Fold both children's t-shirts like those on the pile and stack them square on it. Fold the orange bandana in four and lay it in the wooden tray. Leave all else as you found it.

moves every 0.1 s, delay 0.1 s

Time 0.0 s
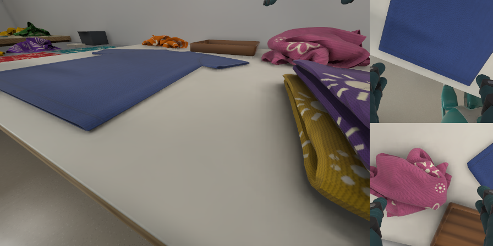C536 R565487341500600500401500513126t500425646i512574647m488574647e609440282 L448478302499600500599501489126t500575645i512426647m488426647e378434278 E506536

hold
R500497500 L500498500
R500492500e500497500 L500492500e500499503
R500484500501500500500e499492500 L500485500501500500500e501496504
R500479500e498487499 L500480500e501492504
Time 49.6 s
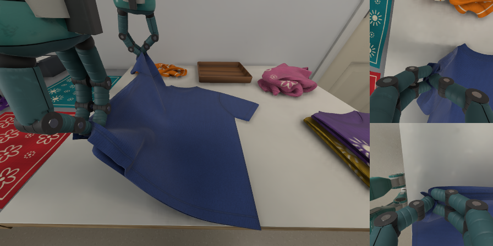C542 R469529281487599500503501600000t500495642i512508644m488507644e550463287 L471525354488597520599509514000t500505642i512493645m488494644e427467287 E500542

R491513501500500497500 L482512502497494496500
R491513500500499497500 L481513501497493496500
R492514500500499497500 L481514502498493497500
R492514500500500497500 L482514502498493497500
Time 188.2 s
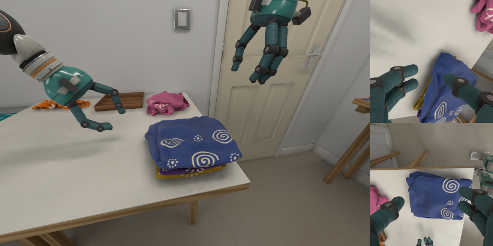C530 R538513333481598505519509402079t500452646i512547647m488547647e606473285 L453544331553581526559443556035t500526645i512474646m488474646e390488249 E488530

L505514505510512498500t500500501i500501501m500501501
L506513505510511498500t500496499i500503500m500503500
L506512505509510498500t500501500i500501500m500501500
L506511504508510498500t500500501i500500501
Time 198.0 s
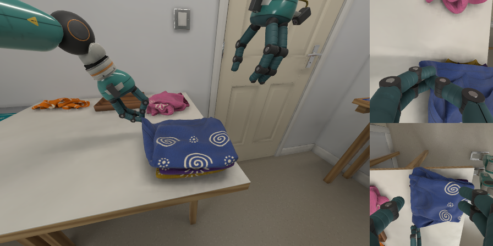C530 R538513333481598505519509402079t500452646i512547647m488547647e606473285 L470547343532591527592463515000t500500641i512498643m488493645e410484265 E488530

L510495503500498514500
L510496503500498514500
L511497504500498514500
L511497504500498514500
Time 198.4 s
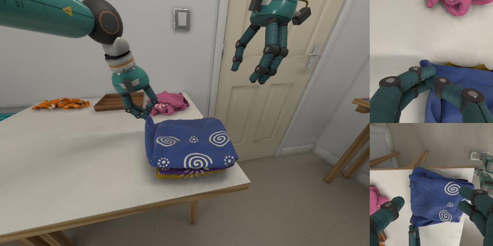C530 R538513333481598505519509402079t500452646i512547647m488547647e606473285 L473546344514595528596480517000t500500641i512498643m488493645e417480269 E488530

L511497503500498513500
L511499503501498513500
L511500503501498513500
L510501503501498512500
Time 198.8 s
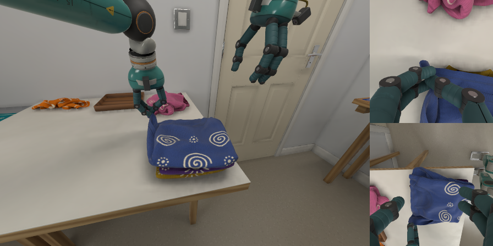C530 R538513333481598505519509402079t500452646i512547647m488547647e606473285 L478545345494596529598500520000t500500641i512498643m488493645e431476273 E488530

L510501503502499512500
L510502503502499511500i500514493
L510502503502498510500
L510503502502498510500
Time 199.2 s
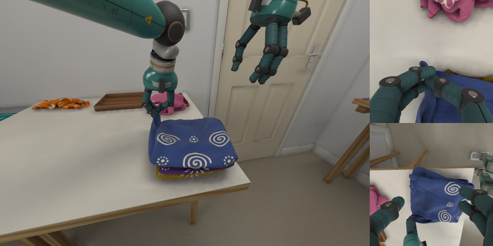C530 R538513333481598505519509402079t500452646i512547647m488547647e606473285 L481546347477592531596516523000t500500641i512498644m488493645e444475274 E488530

L510503502502499509500
L510503502502499508500
L509504502503499508500
L509505502503500507500
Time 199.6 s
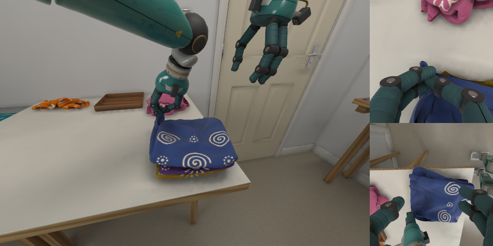C530 R538513333481598505519509402079t500452646i512547647m488547647e606473285 L485548347464587533592528526000t500500641i512498644m488493645e458478273 E488530

L509505502503500506500
L508505501503500506500
L505503501502500504500
L502501500
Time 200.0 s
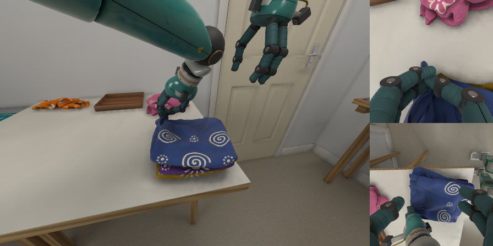C530 R538513333481598505519509402079t500452646i512547647m488547647e606473285 L489550348456582536589536527000t500499641i512498644m488493645e469481271 E488530

hold
hold
hold
hold
L500501498
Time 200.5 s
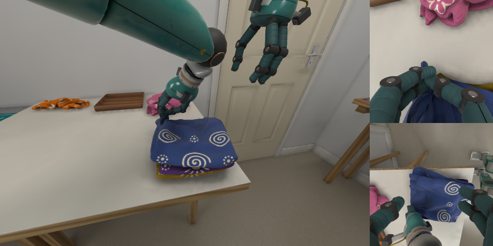C530 R538513333481598505519509402079t500452646i512547647m488547647e606473285 L489550348456582536589536528000t500499641i512498644m488493645e470482270 E488530

L499502496
L497503495
L497503494
L498503495
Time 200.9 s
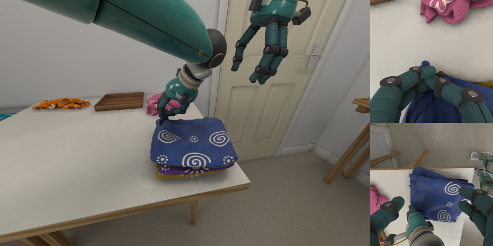C530 R538513333481598505519509402079t500452646i512547647m488547647e606473285 L488551347456582537589536527000t500499641i512498644m488494645e467481271 E488530

L498502496
L499501497
Lm500519491
L500500500
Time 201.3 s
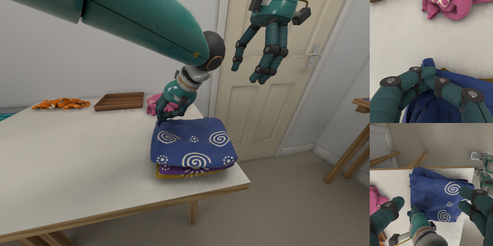C530 R538513333481598505519509402079t500452646i512547647m488547647e606473285 L488551345456582537589536528000t500499641i512498644m488494645e464481272 E488530

hold
Lm500518490
Lt500484490
Lt500491495i500508496m500511494
Lt500503502i500498501m500501499
Lt500512505i500492503m500495501
Lt500513505m500494501
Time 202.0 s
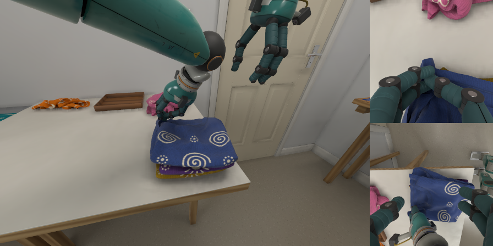C530 R538513333481598505519509402079t500452646i512547647m488547647e606473285 L488551345456582536589536528000t500500641i512496645m488495645e464481272 E488530

Lt500514505m500494502
Lt500508502i500495501m500495501
Lt500503500i500496500
hold
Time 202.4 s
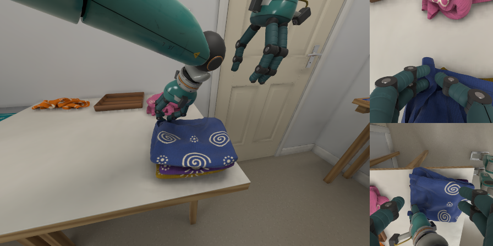C530 R538513333481598505519509402079t500452646i512547647m488547647e606473285 L488551345456582536589536528009t500515646i512489647m488488647e464481272 E488530

hold
Lt500502500i500497500m500498500
L500499501
hold
L501499500
Lt500503500i500497500m500497500
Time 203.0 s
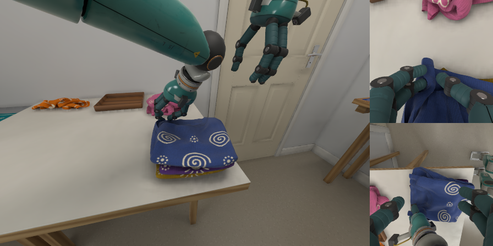C530 R538513333481598505519509402079t500452646i512547647m488547647e606473285 L488551345456582536589536528013t500516646i512485647m488486647e464481272 E488530

hold
L500499500t500504500i500496500m500495500
hold
L500499501t500504500i500496500m500496500
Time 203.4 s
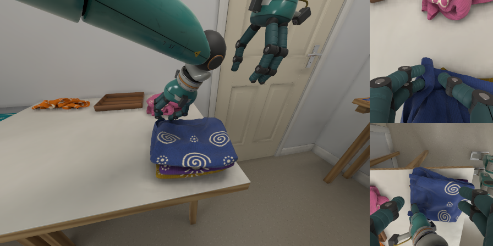C530 R538513333481598505519509402079t500452646i512547647m488547647e606473285 L488551345456582537589536527019t500519646i512482647m488483647e464481272 E488530

L501498501500500499500
L501497501500500497500t500503500i500497500m500497500
L500495501499501496500
L500492501499501496500i500498500
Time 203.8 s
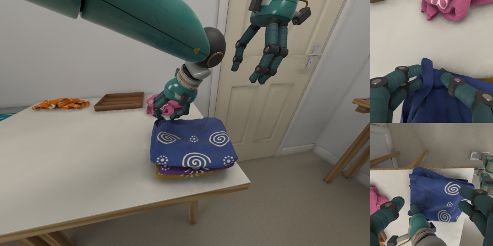C530 R538513333481598505519509402079t500452646i512547647m488547647e606473285 L488550345457583537590534527027t500523646i512479647m488479647e463480272 E488530

L501490501499501495500t500501500
L501489502500500495500t500502500i500498500m500498500
L501488502500499495500i500499500
L500488500500497494500t500503500i500497500m500497500
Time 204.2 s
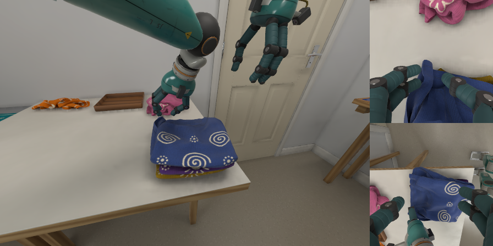C530 R538513333481598505519509402079t500452646i512547647m488547647e606473285 L489546346464586536592528526030t500524646i512477647m488477647e459476273 E488530

L498489498500493492500i500498500
L496489498501488490500t500503500i500497500m500497500
L494488497501486489500
L493488495501486489500t500503500i500496500m500496500
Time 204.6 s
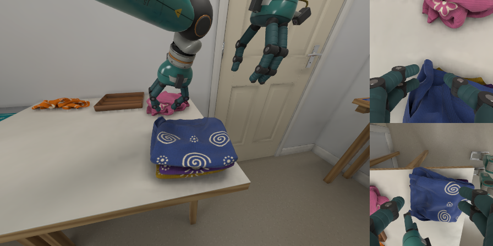C530 R538513333481598505519509402079t500452646i512547647m488547647e606473285 L488541346470590533592517536035t500527646i512474647m488475647e453473274 E488530

L491488493501486490500
L490489492500487490500t500504500i500496500m500496500
L490488491500487490500
L489488491501486490500t500504500i500497500m500497500
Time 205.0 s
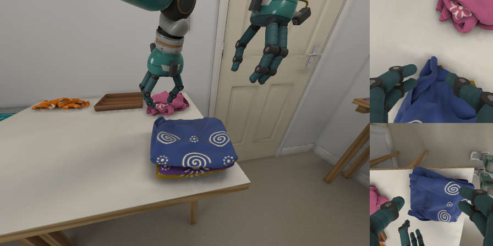C530 R538513333481598505519509402079t500452646i512547647m488547647e606473285 L484534342480594528582501557044t500531646i512470647m488470647e440469275 E488530

L489488490501486490500
L489489490501486489500t500503500i500496500m500496500
L489489490501486489500
L490489491500486490500t500504500i500496500m500496500
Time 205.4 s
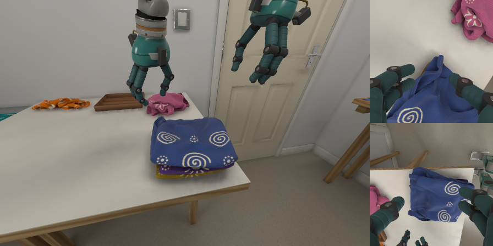C530 R538513333481598505519509402079t500452646i512547647m488547647e606473285 L480529338488596527569489571049t500534646i512468647m488468647e431467273 E488530

L490490491499486491500
L491491491498486492500t500504500i500496500m500496500
L492490491498486492500
L492490491497486493500t500504500i500496500m500496500
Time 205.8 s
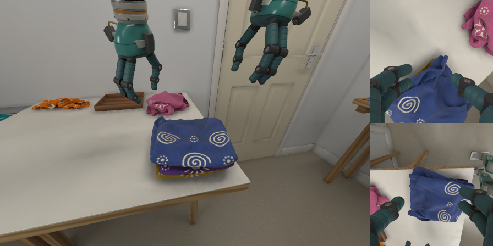C530 R538513333481598505519509402079t500452646i512547647m488547647e606473285 L475524334496597524547481586057t500538646i512463647m488464647e420466270 E488530

L491491491496485493500
L492492491496485493500t500504500i500496500m500496500e487495495
L492492491497485493500
L492491490497486493500t500504500i500495500m500495500
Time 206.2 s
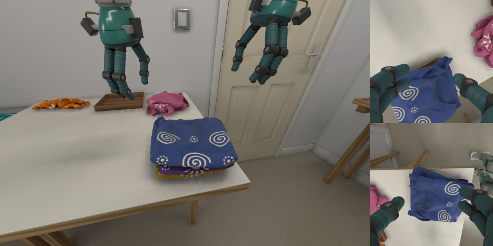C530 R538513333481598505519509402079t500452646i512547647m488547647e606473285 L472520330502598518525482595065t500542646i512460647m488460647e414464268 E488530

L491491489497486493500
L491492489497485493500t500504500i500496500m500496500
R500501500 L492493489496485493500
L492493489496486493500t500504500i500496500m500496500
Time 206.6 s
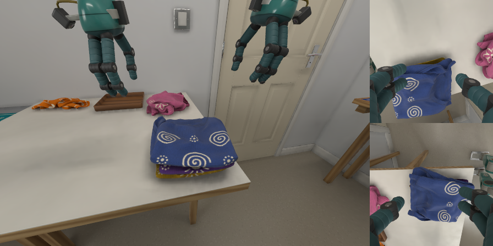C530 R538513333481598505519509402079t500452646i512547647m488547647e607473285 L468517325508598515504484599072t500545646i512456647m488456647e409464265 E488530

L492493489497486494500
L492493489497487494500
L495496494498492496500
hold
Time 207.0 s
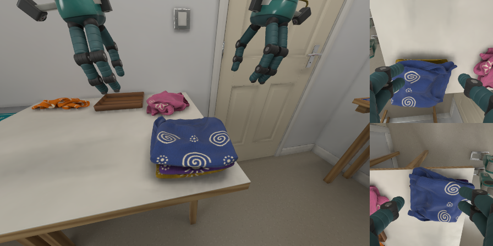C530 R538513333481598505519509402079t500452646i512547647m488547647e606473285 L465513320515598513481490598079t500548646i512452647m488453647e402464262 E488530

hold
hold
R501501501t500501500 L500500500
R506508506500500502500t500503500i500499500m500499500
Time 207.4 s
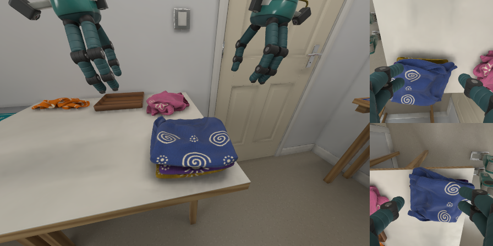C530 R538513333481598505519509402079t500452646i512547647m488547647e606473285 L464513320516598512479491597079t500549646i512452647m488452647e401464261 E488530

R511518512499500504500t500511499i500493500m500493500
R513525515498499506500t500507500
R513529517498499508500t500509500i500489500m500489500
R512534517499500509500t500511500i500488500m500488500
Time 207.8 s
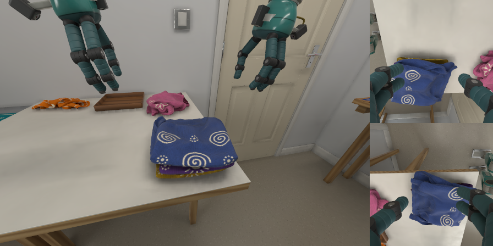C530 R542520337476597504519508402067t500459646i512543647m488543647e608477284 L464513320515598512479491597079t500549646i512452647m488452647e401464261 E488530

R509539517499500509500t500511500i500488500m500488500
R505542514498500509500t500512500i500488500m500488500
R501542511498500509500t500505499i500496499m500496499
R497539508499500509500t500514496i500489497m500489497
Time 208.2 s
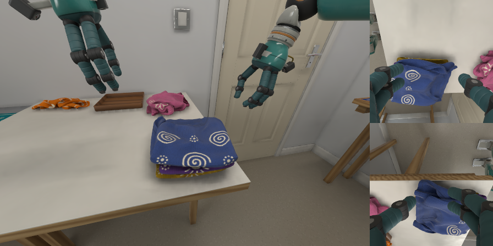C530 R546536344462593501518508402042t500471646i512530647m488530647e609487282 L464513320515598512479491597079t500549646i512452647m488452647e401464261 E488530

R495535506499500508500t500506500i500494500m500494500
R494530504499500506500t500503501m500496501
R493525502499500505500t500501502i500497501m500497501
R495515500500500503500t500501500i500499500m500499500
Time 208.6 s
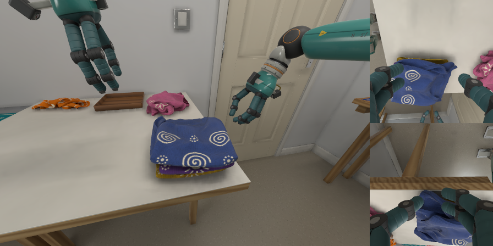C530 R544552347452588499518508402026t500479645i512522646m488522646e605496281 L464513320515598512479491597079t500549646i512452647m488452647e401464261 E488530

Rt500509497i500493498m500493498
Rt500501500i500497500m500497500
Rt500504499i500497499m500497499
Rt500497502i500501501m500500501
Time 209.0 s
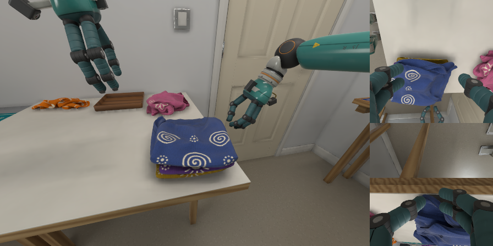C530 R543556347449586499518509402017t500484644i512518646m488518646e604499281 L464513320515598512479491597079t500549646i512452647m488452647e401464261 E488530

R498500500t500497501
R495500500t500497501
R493499499
R493499499
